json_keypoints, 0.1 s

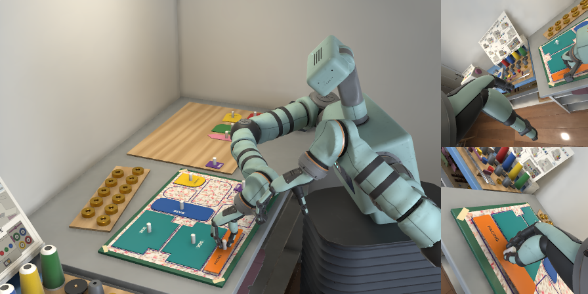R 513 171 38, 0 0 -100, 97 -23 0, 5, tips 13 28 105, 20 47 106, 5 46 106. L 418 374 256, 0 0 -100, -100 0 0, 81, tips 13 10 103, 18 -89 104, 3 -90 105. Base. Camera 683 1300 885, -13 -89 -44, -99 14 0
{"right": {"points": [513.9, 171.6, 157.8, 501.0, 174.3, 37.8, 525.7, 168.4, 37.8], "thumb": [12.7, 28.4, 104.7], "index": [19.8, 47.2, 105.9], "middle": [5.2, 45.7, 105.7]}, "left": {"points": [418.0, 374.4, 375.8, 367.5, 374.0, 255.9, 468.1, 374.3, 255.7], "thumb": [12.7, 10.4, 103.3], "index": [17.8, -89.1, 104.3], "middle": [3.4, -89.5, 105.2]}, "base": [0.0, 0.0, 0.000]}

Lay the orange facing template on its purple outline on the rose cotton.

{"right": {"points": [514.4, 171.8, 156.4, 503.9, 173.9, 36.4, 523.7, 169.0, 36.3], "thumb": [12.9, 32.5, 102.8], "index": [19.2, 44.8, 105.2], "middle": [5.1, 43.7, 104.0]}, "left": {"points": [418.0, 374.3, 375.7, 367.6, 374.1, 255.8, 468.2, 374.3, 255.7]}}
